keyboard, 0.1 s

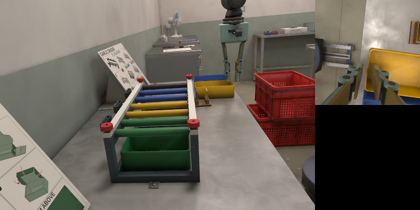R 331 281 1143, 0 100 0, -99 0 12, 23. Base. Camera 372, -3 32 95, 100 9 0

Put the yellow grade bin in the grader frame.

> f6
